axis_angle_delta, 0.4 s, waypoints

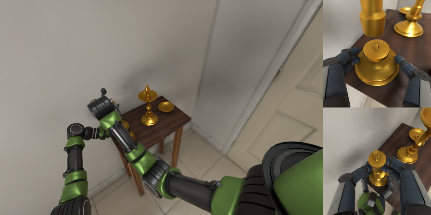R 724 25 983, 64 -38 -67, -50 -86 1, 13, tips 0 -15 145, 12 15 147, -12 16 146. L 720 28 830, 59 -66 -46, -78 -62 -11, 79, tips 0 49 145, 12 -47 147, -12 -48 146. Base. Camera 112 -28 1478, 69 -26 -67, -36 -93 0

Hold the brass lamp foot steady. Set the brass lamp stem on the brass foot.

right position: 0.0 0.1 -1.1; rotation: 0.19 0.74 -0.64 0.1; gripper: 0.0; thumb: 0.0 2.0 -0.9; index: 0.0 -1.7 -0.7; middle: 0.0 -1.5 -0.6
left position: 0.0 0.1 -0.4; rotation: 0.84 0.52 0.16 0.4; gripper: 7.8; thumb: 0.0 -0.1 0.0; index: 0.0 0.0 0.0; middle: 0.0 0.1 0.1
base: 0.0 0.0 0.0
